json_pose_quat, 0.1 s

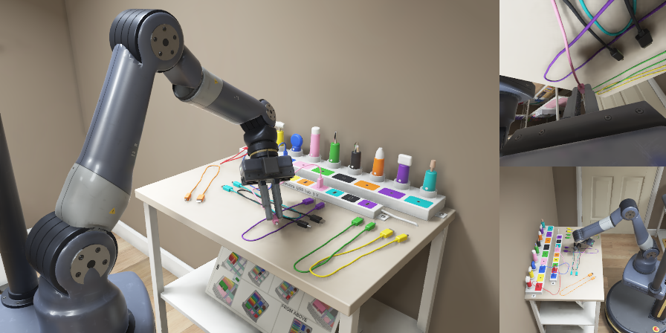R 450 94 51, -5 -62 -78, 100 -7 0, 11. Base. Camera 151 -653 481, 29 88 -37, 95 -31 0
{"arm": {"position": [0.450, 0.094, 0.051], "rotation": [0.225, 0.691, 0.643, -0.243], "gripper": 0.011}, "base": [0.000, 0.000, 0.000]}

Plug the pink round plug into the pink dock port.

{"arm": {"position": [0.464, 0.124, 0.071], "rotation": [0.178, 0.713, 0.647, -0.201], "gripper": 0.000}}
